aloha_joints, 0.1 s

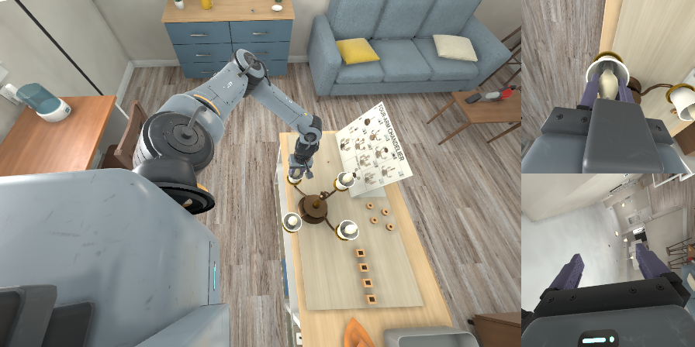R joints -20 138 -18 126 57 -50 26, 579 -395 1560, 98 -5 18, 18 24 -95, 94. L joints 53 69 -91 90 -53 -12 -165, 372 464 986, 0 0 -100, 100 -3 0, 34. Torso joints 690. Base. Head 85 63. Camera 165 62 1803, 4 44 -89, 100 -9 0
[0.921, 1.208, -1.587, 1.572, -0.933, -0.218, -2.881, 0.36, -0.352, 2.417, -0.308, 2.203, 1.002, -0.873, 0.454, 1.00, 0.690, 0.000, 0.000, 0.000, 1.483, 1.108]

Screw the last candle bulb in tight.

[0.919, 1.210, -1.587, 1.574, -0.932, -0.218, -2.881, 0.49, -0.352, 2.417, -0.308, 2.203, 1.003, -0.873, 0.454, 1.00, 0.690, 0.000, 0.000, 0.000, 1.481, 1.108]
